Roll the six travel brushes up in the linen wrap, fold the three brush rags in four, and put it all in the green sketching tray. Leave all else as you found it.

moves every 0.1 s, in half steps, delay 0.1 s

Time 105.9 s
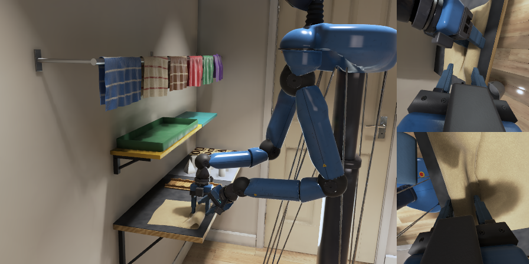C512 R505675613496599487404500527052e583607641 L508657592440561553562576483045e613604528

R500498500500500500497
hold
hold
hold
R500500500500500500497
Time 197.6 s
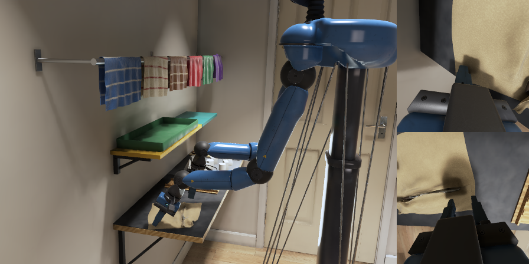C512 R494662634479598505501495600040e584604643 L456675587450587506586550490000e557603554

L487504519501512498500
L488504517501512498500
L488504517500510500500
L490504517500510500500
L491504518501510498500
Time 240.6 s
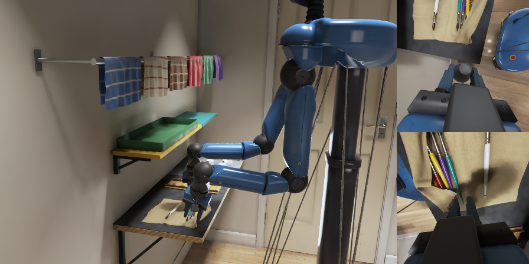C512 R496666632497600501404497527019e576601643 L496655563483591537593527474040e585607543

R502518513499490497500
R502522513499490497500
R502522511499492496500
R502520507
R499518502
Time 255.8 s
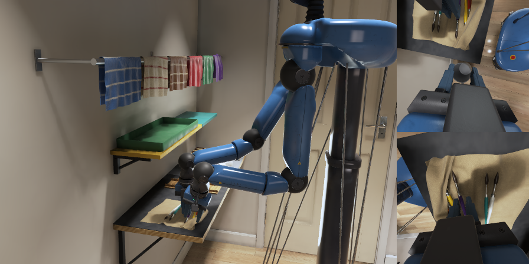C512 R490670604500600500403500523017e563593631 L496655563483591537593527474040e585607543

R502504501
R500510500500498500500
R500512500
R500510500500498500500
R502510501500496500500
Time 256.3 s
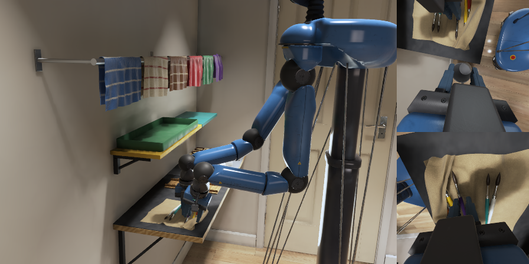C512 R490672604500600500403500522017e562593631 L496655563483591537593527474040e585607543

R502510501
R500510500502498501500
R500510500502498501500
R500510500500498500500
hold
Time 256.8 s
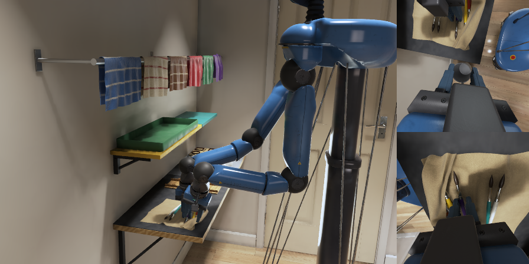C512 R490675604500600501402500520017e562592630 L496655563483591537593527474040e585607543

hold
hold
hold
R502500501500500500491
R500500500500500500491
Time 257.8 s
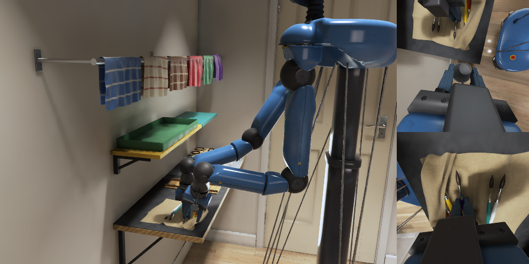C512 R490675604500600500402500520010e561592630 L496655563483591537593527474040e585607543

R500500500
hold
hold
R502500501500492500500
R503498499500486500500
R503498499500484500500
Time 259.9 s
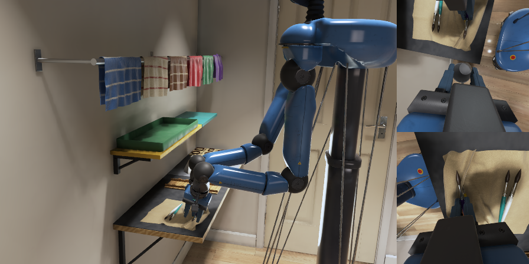C512 R500672602499600497402500521010e574599633 L496655563483591537593527474040e585607543

hold
R507500498500502500500
R514500496501504498500
R519500494503504499500
R521500495502504501500
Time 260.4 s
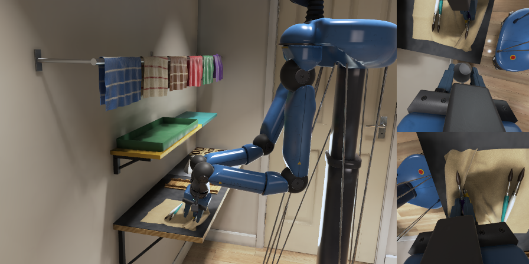C512 R502672602499600497403500523010e575599634 L496655563483591537593527474040e585607543

R522502493500506500500
R522500493501506498500
R523502495503504499500
R523502495
R524502494503504499500
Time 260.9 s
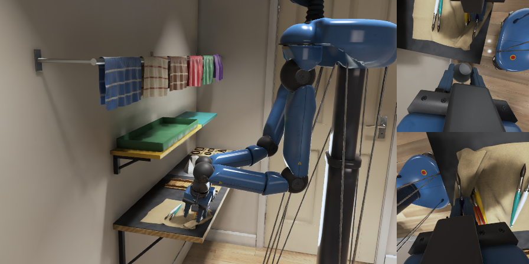C512 R508673600500600498404500527010e580601634 L496655563483591537593527474040e585607543

R525502494
R525502496
R525502496500502500500
R525500494
R528500493500502500500
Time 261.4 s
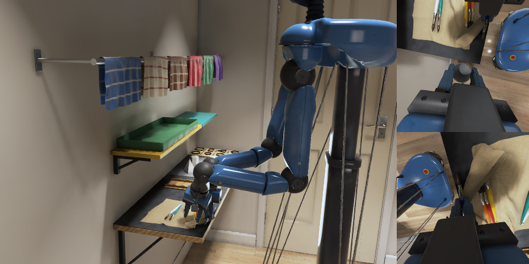C512 R514673599500600500405500530010e585603635 L496655563483591537593527474040e585607543

R528500493
R527498495500502500500
R523500495
R517500495
R510500497
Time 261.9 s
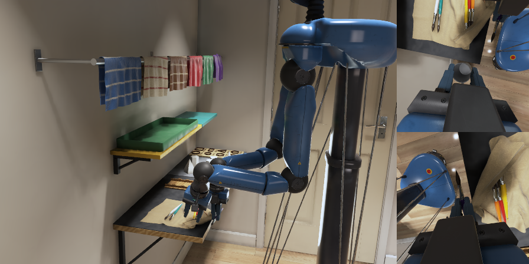C512 R522673597500600500405500531010e590605637 L496655563483591537593527474040e585607543

hold
hold
hold
R500498500500502500500
hold
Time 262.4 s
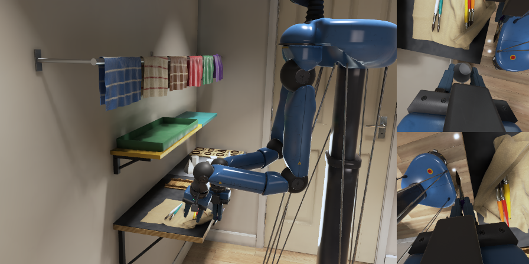C512 R523673597500600500405500531010e591605637 L496655563483591537593527474040e585607543

hold
hold
R499482504501498503500
R494462506504498508500
R490458509505498510500
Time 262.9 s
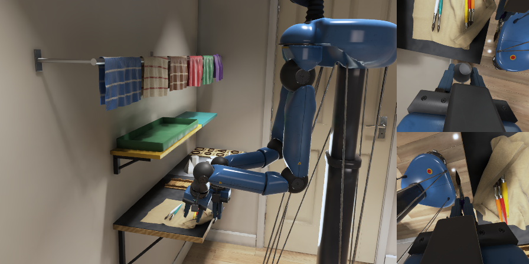C512 R522670597498600500405498531010e592605637 L496655563483591537593527474040e585607543

R486460510504496512500
R474472512504496514500
R462484518505498517500
R444490525506498519500
R432492525508496520500
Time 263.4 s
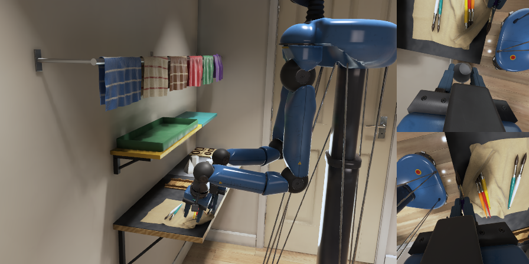C512 R515662601485599504406484529010e593605638 L496655563483591537593527474040e585607543

R427494525506496519500
R428496523506498519500
R434502523506498519500
R438508520504498518500
R440516519503496516500
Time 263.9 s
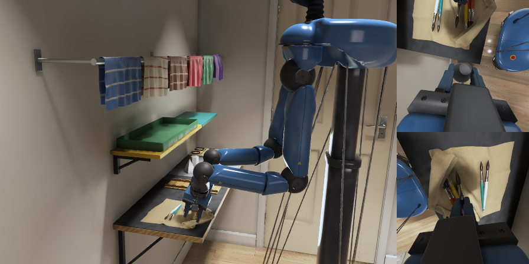C512 R496662608467594509409466524010e587604637 L496655563483591537593527474040e585607543

R442520520504496514500
R452524515504498514500
R462526512502500511500
R476526508502500507500
R483524505
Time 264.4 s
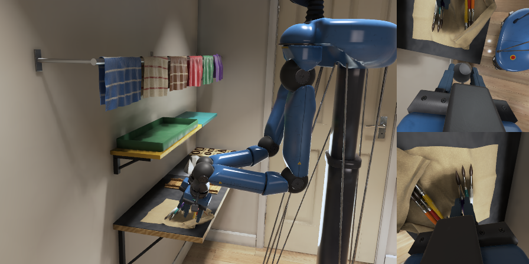C512 R482669612456589511413455522010e581602636 L496655563483591537593527474040e585607543

R490522503499500502500
R493518502499500502500
R496510501
hold
hold
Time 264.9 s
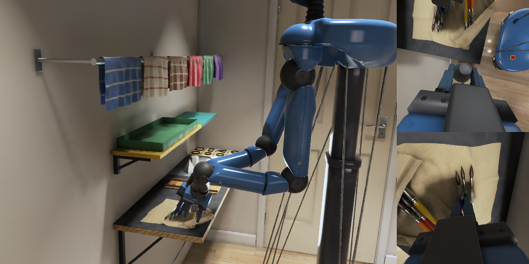C512 R480673613455588511414453521010e578601635 L496655563483591537593527474040e585607543

hold
hold
hold
hold
hold
R500500500500500500510
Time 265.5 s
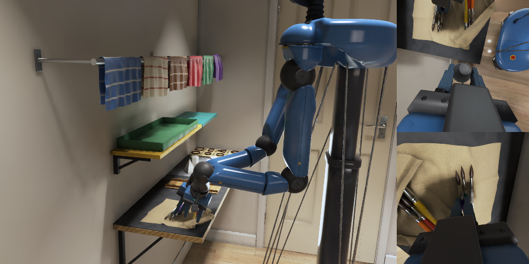C512 R480673613455588511414453521010e578601635 L496655563483591537593527474040e585607543

hold
hold
hold
hold
hold
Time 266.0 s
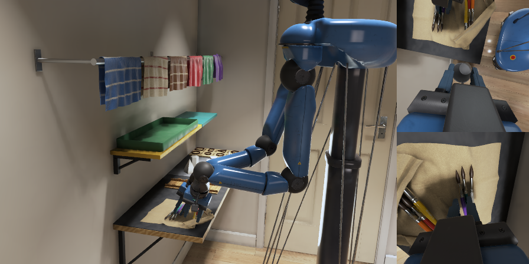C512 R480673613455588511414453521020e578601635 L496655563483591537593527474040e585607543

hold
hold
hold
R504488499
R509478499
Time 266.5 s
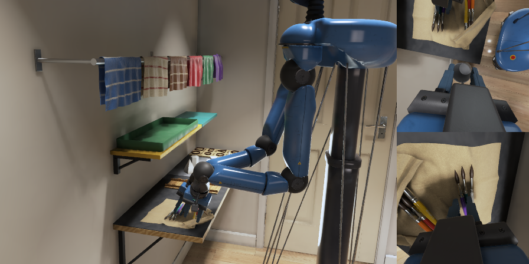C512 R480673613455588511414453521020e578601635 L496655563483591537593527474040e585607543

R514474496
R518476496500500500503
R526480499501500503500 L499500502498500499500
R533482501502500505507 L497500508497500497500
R547484504502502507500 L495500513496500494500
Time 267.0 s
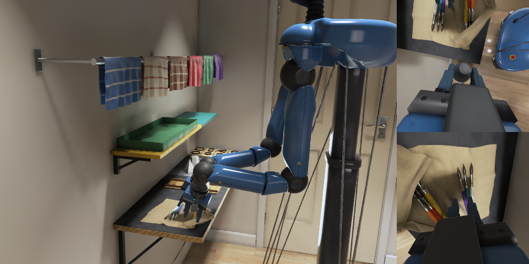C512 R486666612453587512415451521027e586604637 L496655564484592536593526474040e584607543

R559486508502502511504 L494500517494500492500
R564488510504502514500 L494502521494498492500
R566488513504502514504 L493502525493498491500
R564490512504502514500 L493504525493500491500
R562496511504502512500 L493504525492500493500
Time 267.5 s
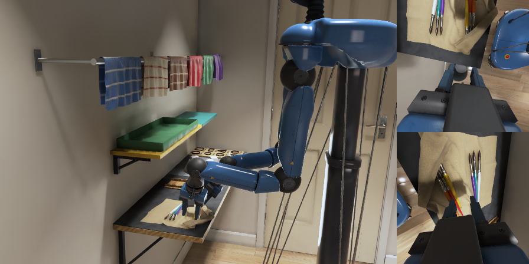C512 R502663615444582515421442521035e602607644 L494656569491595531595518473040e579607543

R558502510504500512500 L495506526492498493500
R554506509504500512504 L494508528491498495500
R550510507502500511500 L496510530491500497500
R548514509502500511500 L497512533492500499500
R540514508503500510500 L496512528492498499500
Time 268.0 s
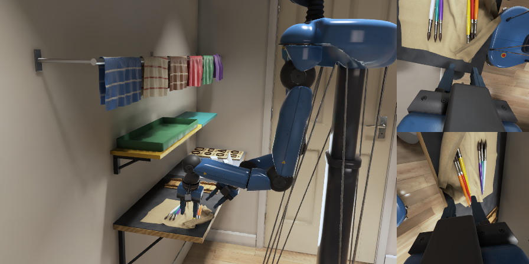C512 R517664617435574518429433520039e617606654 L492658577496597523596511473040e573607545

R530512504502500507500 L499510521
R516506502 L498504512498500499500
hold
R500500500
hold
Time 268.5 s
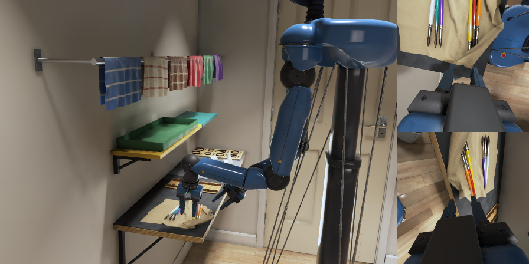C512 R523666618432571519432429519039e621605659 L492660581496598519596509473040e570606547

hold
hold
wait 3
R500500500500500500503 L499500502498494499500
R500502500501500503504 L499502504498488499503
R499504502 L499502504499484497500
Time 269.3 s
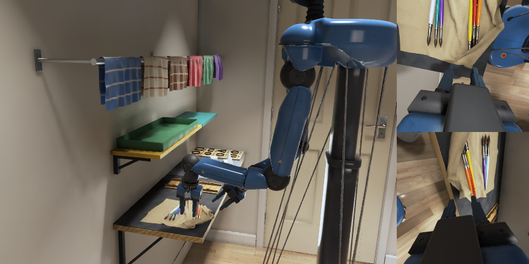C512 R523666618432571519432429519039e621605658 L492660581496598518596509475040e570606547

R499506502 L499502504499482497505
R497506501 L498502506499480497500
R498506499 L499504504499478497500
R500506500 L497504503499476497500
R499506502501500503504 L496504505499474497503
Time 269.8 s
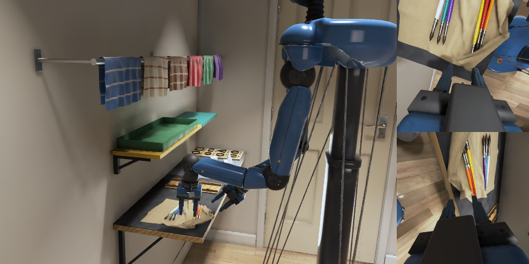C512 R522668618431570519432429518043e621606658 L491661582495599516600506493045e570606547

R497506501 L498502506497472497500
R497506501499500502505 L498502506497470497500
R497506501499500502500 L496504505497470497500
R497508501 L496504505499468497504
R497508501501500503500 L497504508499466497500
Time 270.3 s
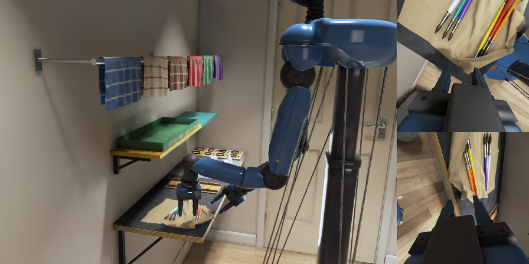C512 R522670619430569519434427518048e620606658 L490662584494599512598503520048e569606548

R497506501 L497504508498466495500
R497506501 L496502505498466495500
R497508501499500502504 L496504505497466497503
R497508501 L498504506497468497500
R497506501501500503505 L497504508497468497500
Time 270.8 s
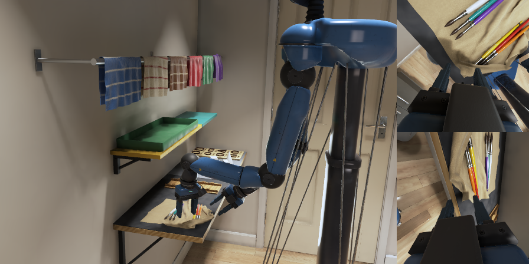C512 R521672619429567520435426518048e620606657 L489663586494599508586501551055e566606549

R497506501 L497504508498466495500
R497508501 L498504506499466496504
R497508501 L498502506499468497500
R497506501501500503500 L498502506497470497500
R499506502 L498504506497472497500
